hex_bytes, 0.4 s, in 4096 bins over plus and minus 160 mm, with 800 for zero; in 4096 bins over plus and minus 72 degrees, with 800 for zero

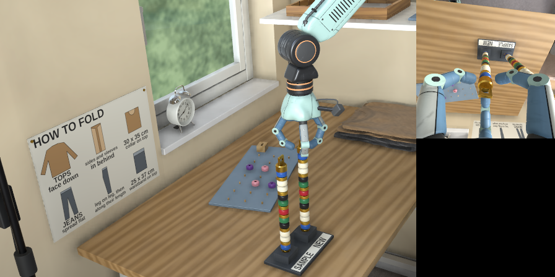R 167 565 1169, 0 100 0, -88 0 -47, 37, tips 0 -26 133, 23 13 132, -23 13 132. Base. Camera 817, -4 40 92, 99 10 0

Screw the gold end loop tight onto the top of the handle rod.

8167FB80080B7FC2E3BCE800800800800800800800800800800800800
